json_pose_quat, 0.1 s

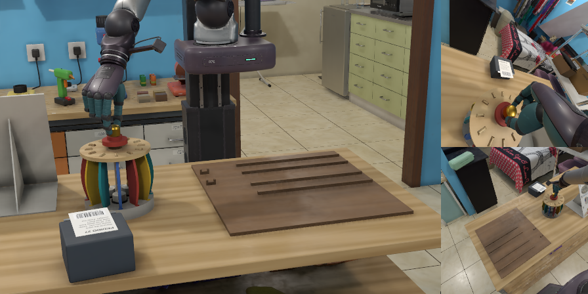R 620 -354 191, 0 0 -100, 87 -49 0, 11, tips 16 28 125, 15 63 125, 7 45 69, -10 41 62, -22 41 57. Base. Camera 1966 -395 561, -93 20 -30, 21 98 -3
{"arm": {"position": [0.620, -0.354, 0.191], "rotation": [0.001, 0.864, 0.504, -0.001], "gripper": 0.011, "thumb": [0.016, 0.028, 0.125], "index": [0.015, 0.063, 0.125], "middle": [0.007, 0.045, 0.069], "ring": [-0.010, 0.041, 0.062], "little": [-0.022, 0.041, 0.057]}, "base": [0.000, 0.000, 0.000]}

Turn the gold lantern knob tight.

{"arm": {"position": [0.620, -0.353, 0.191], "gripper": 0.017, "thumb": [0.015, 0.023, 0.124], "index": [0.015, 0.069, 0.125], "middle": [0.007, 0.045, 0.068]}}
